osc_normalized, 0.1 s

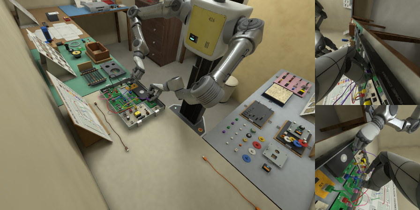R 488 -197 134, 70 0 -72, 0 100 0, 13, tips 15 30 134, 16 72 135, 7 47 80, -11 44 72. L 447 -63 35, 68 -4 -73, 5 100 -1, 5, tips 16 -35 134, 17 -64 136, 7 -49 67, -11 -47 60. Base. Camera 896 491 760, -47 -48 -74, -77 63 7

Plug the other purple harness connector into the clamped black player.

[0.000, 0.000, 0.000, 0.000, 0.000, 0.000, 0.75, 0.000, 0.000, 0.000, 0.000, 0.000, 0.000, 0.000, 0.000, 0.000, 0.000, 0.000, 0.000, -0.001, 0.001, 0.002, 0.000, 0.000, 0.000, 1.00, -0.009, 0.088, 0.031, -0.017, -0.085, 0.035, 0.000, 0.000, 0.000, 0.000, 0.000, 0.000, 0.000, 0.000, 0.000]
